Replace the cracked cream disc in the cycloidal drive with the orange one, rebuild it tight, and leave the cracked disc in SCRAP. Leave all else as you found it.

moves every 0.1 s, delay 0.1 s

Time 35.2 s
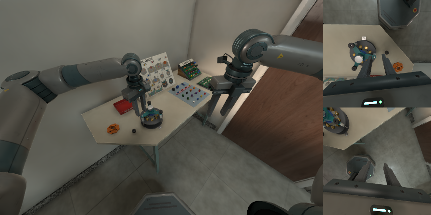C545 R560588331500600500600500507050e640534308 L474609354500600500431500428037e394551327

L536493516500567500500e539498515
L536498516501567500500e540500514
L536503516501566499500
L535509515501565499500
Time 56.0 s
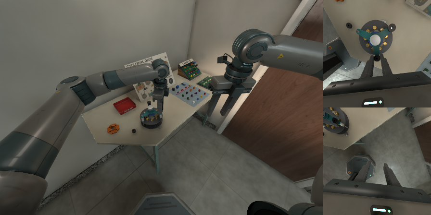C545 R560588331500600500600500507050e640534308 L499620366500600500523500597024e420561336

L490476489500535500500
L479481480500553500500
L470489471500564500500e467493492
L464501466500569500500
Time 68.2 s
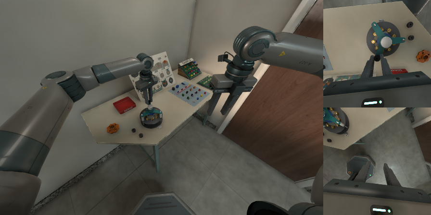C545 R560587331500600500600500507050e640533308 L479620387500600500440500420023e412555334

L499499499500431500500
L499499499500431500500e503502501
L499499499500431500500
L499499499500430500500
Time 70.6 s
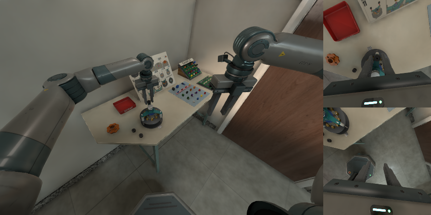C545 R560587331500600500600500507050e640534308 L480620387500600500593500538032e412557334

L499499499500570500500
L499499499500569500500e501498500
L499499499500569500500
L499499499500569500500
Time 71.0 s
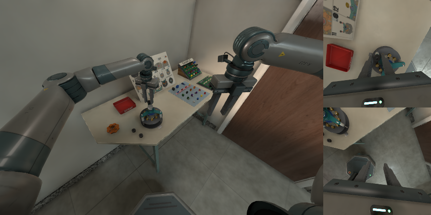C545 R560587331500600500600500507050e640534308 L480620387500600500589500455032e412556334

L499499499500569500500e501497500
L499499499500569500500
L499498499500569500500
L499499499500569499500
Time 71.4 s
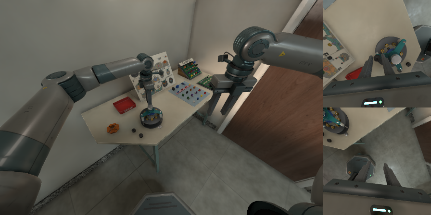C545 R560587331500600500600500507050e640534308 L480620387500600500525500403032e412555334

L499499499500569499500
L499499499501569500500e502499501
L499499499501569500500
L500499499501569500500
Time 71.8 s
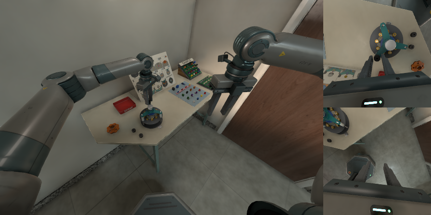C545 R560587331500600500600500507050e640534308 L479620387500600500443500418032e412555334

L499499499500569500500e501498500
L499499499500570500500
L499499499500570500500
L500499498500569499500
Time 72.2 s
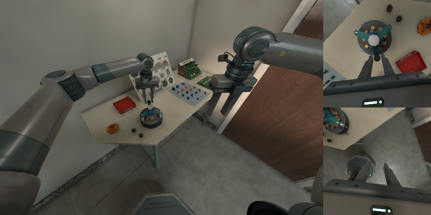C545 R560587331500600500600500507050e640533308 L479620387500600500401500489032e412554334

L500499499500554499500e501501500
L499499499500531500500
L499499499500512500500
hold
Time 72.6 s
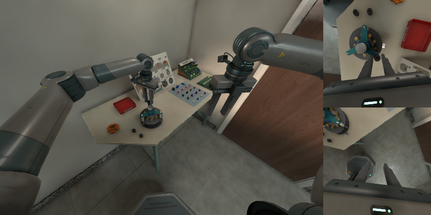C545 R560588331500600500600500507050e640534308 L480621387500600500416500554032e412555334

hold
L499499499500496500468
L499499499500476500500
L499499499500453500500e501501500
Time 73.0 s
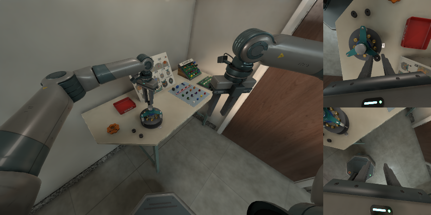C545 R560588331500600500600500507050e640534308 L479621387500600500417500555024e412555334

L499499499500437500500
L499499499500432500500
L499499499500431500500e501501500
L499499499500431500500
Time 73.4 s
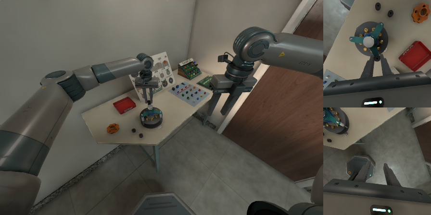C545 R560587331500600500600500507050e640534308 L479620387500600500400500493023e412555334

L499499499500431500500
L499499499500431500500
L499499499500431500500e503502501
L499499499500431500500
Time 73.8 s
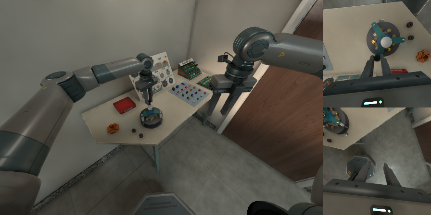C545 R560587331500600500600500507050e640534308 L479620387500600500440500420023e412556334

L499499499500430500500e503500501
L499499499500430500500
L499499499500431500500
L499499499500431500500e503501501
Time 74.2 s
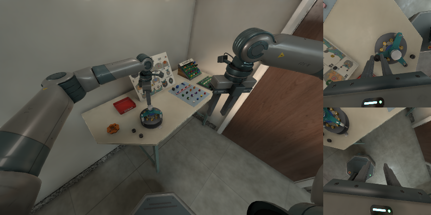C545 R560588331500600500600500507050e640534308 L480621387500600500521500402023e412556334

L499499499500431500500
L499499499500431500500
L499499499500431500500
L499499498500431500500e503501501
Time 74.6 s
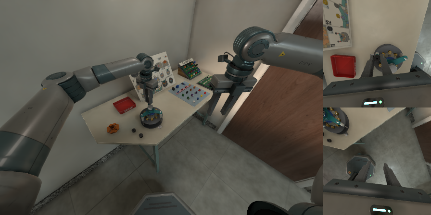C545 R560587331500600500600500507050e640534308 L480620387500600500582500442023e412556334

L499499498500430500500
L499499498500430500500
L499499498500431499500
L499499498500431499500e502502501
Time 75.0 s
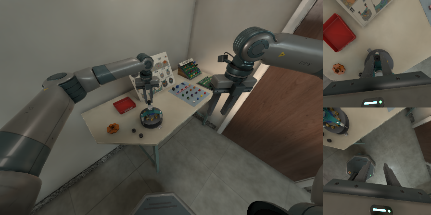C545 R560587331500600500600500507050e640534308 L479620387500600500594500534023e412557334

L499499499500431499500
L499499499500431499500
L499499499500434499500
L499499499500469499500
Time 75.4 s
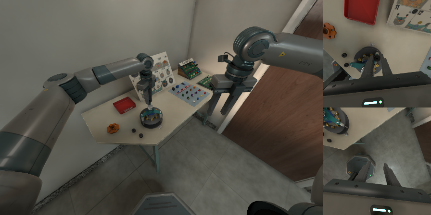C545 R560587331500600500600500507050e640534308 L479620387500600500537500593023e412558334

L499499499500515500510e501497500
L499499499500551500509
L500499499500565500500
L500499499500569499500
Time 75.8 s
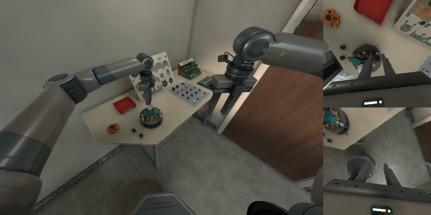C545 R560587331500600500600500507050e640534308 L479620387500600500533500594033e412557334

L500499499500569499500e501500500
L499499499500569499500
L499499498501569500500
L499499498501570500500e500497500
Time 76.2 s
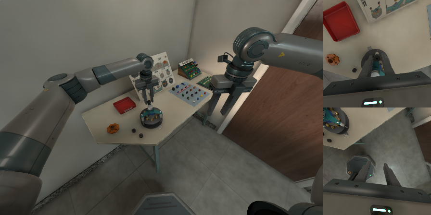C545 R560587331500600500600500507050e640534308 L480620387500600500593500538032e412557334

L499499499500570500500
L499499500500569500500
L499499499500569500500
L499499499500569500500e503499501
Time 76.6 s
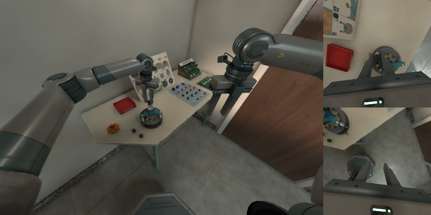C545 R560588331500600500600500507050e640534308 L479621387500600500589500454032e412557334

L499499498501569500500
L500499499501569500500
L499498499501569500500e502498501
L499499499500570500500
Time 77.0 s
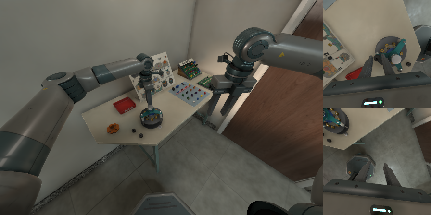C545 R560587331500600500600500507050e640534308 L479621387500600500524500403032e412556334

L499499499500570500500
L499499499500569500500e501498500
L499499499500569500500
L499499499501568500500
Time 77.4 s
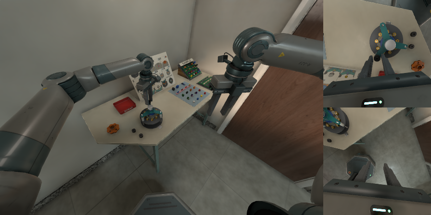C545 R560587331500600500600500507050e640534308 L479620387500600500443500418032e412555334

L500499499500550500500
L500499499500527499500
hold
hold
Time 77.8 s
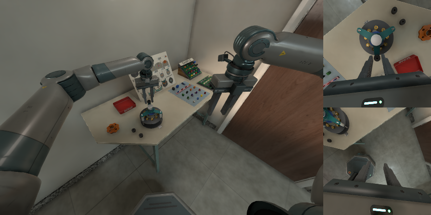C545 R560586331500600500600500507050e640533308 L480620387500600500405500469032e412555334

hold
L499499498500476500468e501499500
L499499498500452500500
L499499499500435501500
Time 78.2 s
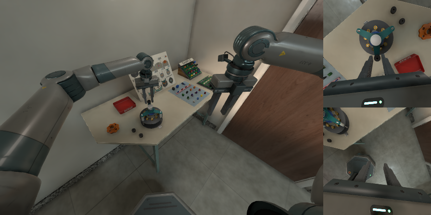C545 R560587331500600500600500507050e640533308 L480620387501600500407500464031e412555334

L499499499500432500500e501501500
L499499499500431500500
L499499499500431500500
L499499499500430501500
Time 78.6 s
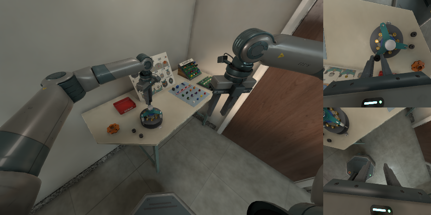C545 R560588331500600500600500507050e640534308 L480621387501600500461500408023e412556334

L499499499500431500500e503502501
L499499499500431500500
L499499499500431500500
L499499498500430500500e503502501
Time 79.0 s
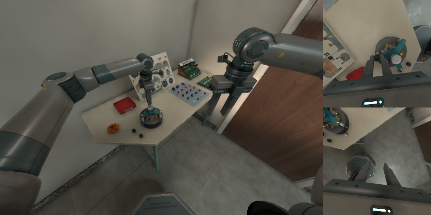C545 R560587331500600500600500507050e640534308 L480620387500600500544500410023e412556334

L499499498500430500500
L499499498500431500500e503500501
L499499498500431500500
L499498498500431499500
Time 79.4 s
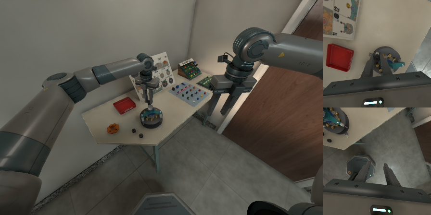C545 R560587331500600500600500507050e640534308 L480620387500600501594500465023e412557334

L499498498500430499500e502501501
L499498498500431499500
L499497498500431499500
L499497498500431499500
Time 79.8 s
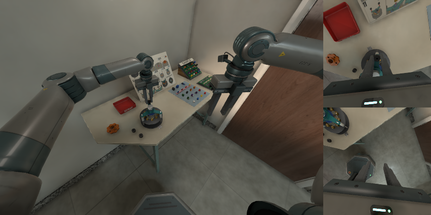C545 R560587331500600500600500507050e640534308 L479620387500600500583500556023e412556334

L499498499500430500500e504503501
L499498499500434500500
L500498499500454500500
hold
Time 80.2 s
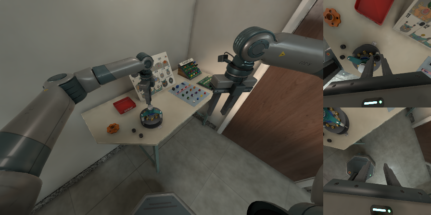C545 R560587331500600500600500507050e640534308 L479619387500600500513500599023e412557334

L499499499
L499499499500499500500
hold
hold
L499493499
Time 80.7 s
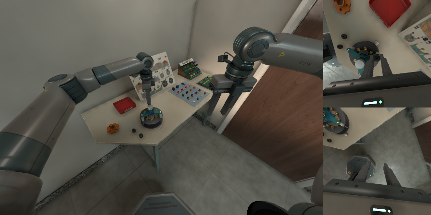C545 R560587331500600500600500507050e640534308 L480619387500600500493500600023e412558334

L497485498
L490478496500502500500
L480477493500505500500
L464489488500507500500e468493490
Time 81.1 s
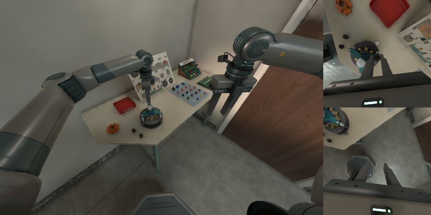C545 R560587331500600500600500507050e640534308 L479615386500600500493500600023e411556334

L451505483500509499500
L445523481499509499500
L447534481499510500500
L453542484499510500500
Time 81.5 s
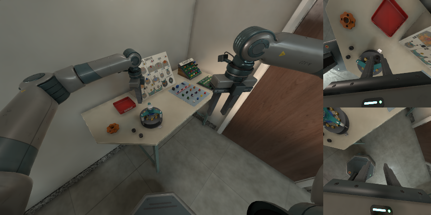C545 R560587331500600500600500507050e640533308 L464615382500600501503499600023e396556329

L460548485500510501500
L471548489500508500500
L482545493500507500500e489522490
L491537497
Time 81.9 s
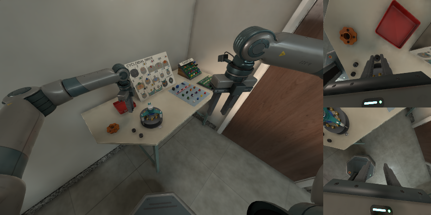C545 R560587331500600500600500507050e640534308 L449632377500600500515500599023e384565321

L496528498
L499518499
L500510499
L500504499
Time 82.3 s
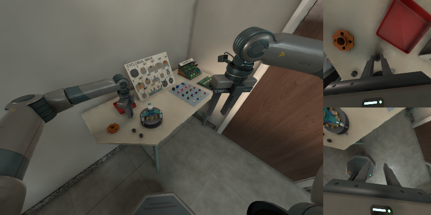C545 R560587331500600500600500507050e640534308 L447643376500600500518500598023e383571319

hold
hold
L499500499500500500513
hold
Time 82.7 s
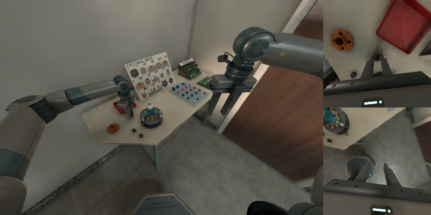C545 R560587331500600500600500507050e640534308 L447644376500600500518500598023e383571320

hold
L500499499
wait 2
L500496499
L500492499
L500486499
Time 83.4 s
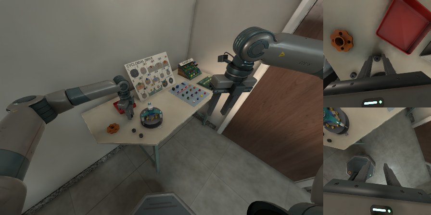C545 R560587331500600500600500507050e640534308 L447644376500600500518500598036e383571319

L499481499500501500512
L501473499500503500500
L503465499500506500500
L509456497500509500500e504476506
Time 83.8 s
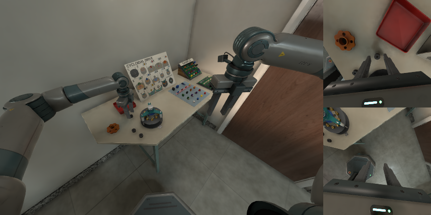C545 R560587331500600500600500507050e640534308 L447638376500600500520500598048e383568320

L515450497500511500500e509472509
L525449495500512500500
L534452494500512500500
L542460493500512500500
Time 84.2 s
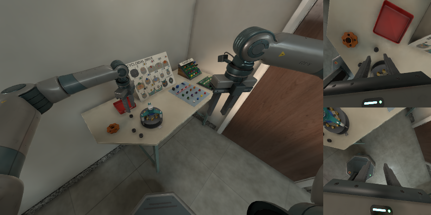C545 R560587331500600500600500507050e640534308 L452622375500600500532500595048e385559322

L548467492500512500500
L552478491499512500500
L554486491500511500500
L548499491500510500500e537498515
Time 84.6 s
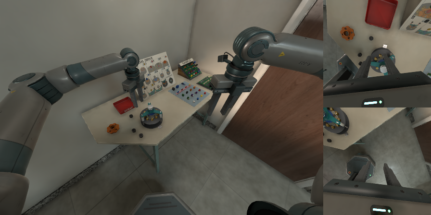C545 R560587331500600500600500507050e640534308 L466611373500600501544499590048e396553328

L538510493500509500500
L522517495
L510520498
L501516499
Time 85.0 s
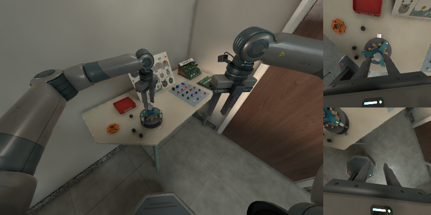C545 R560587331500600500600500507050e640534308 L483612371500600500555500584048e407553333

L499511499
L499504499
hold
hold
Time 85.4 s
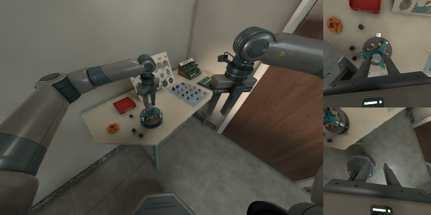C545 R560587331500600500600500507050e640534308 L483617371500600500555500583048e407556333

hold
L499500499500500500460
L499499499500500500460
L499499499500500500464
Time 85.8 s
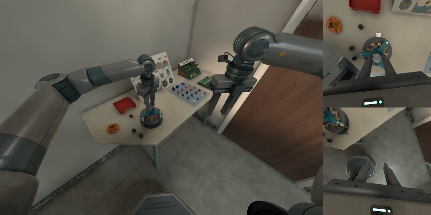C545 R560587331500600500600500507050e640534308 L483617371500600500555500583033e407557333

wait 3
L499497499
L499495499
L499491499
L500488498
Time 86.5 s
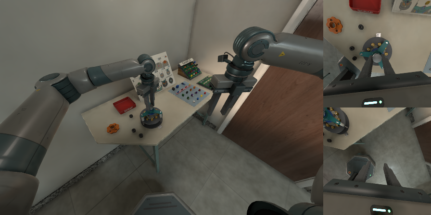C545 R560587331500600500600500507050e640534308 L483616371500600500555500583033e407556333

L500485498
L499483498
L499485499
L499489499
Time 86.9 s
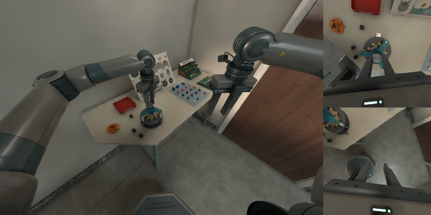C545 R560587331500600500600500507050e640534308 L483611370500600500555500583033e408554333

hold
L499496499
hold
hold
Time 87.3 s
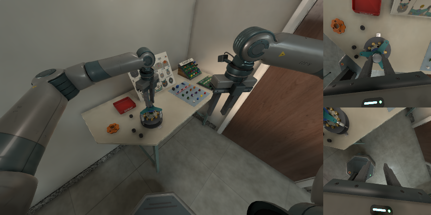C545 R560587331500600500600500507050e640534308 L483609370500600500555500583033e408553333

hold
L499496499
L500492500
L504485502
L511481505
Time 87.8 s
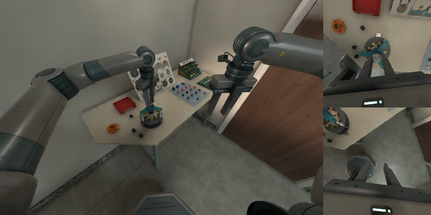C545 R560587331500600500600500507050e640534308 L483608371500600500555500583033e408552333

L523483512
L535491519e540491509
L545501525
L549510528
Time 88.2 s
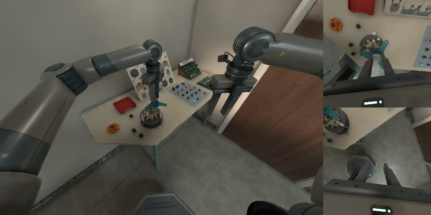C545 R560587331500600500600500507050e640534308 L493603376500600499555501583033e416549335

L549518528
L548524527
L545529526
L542534524
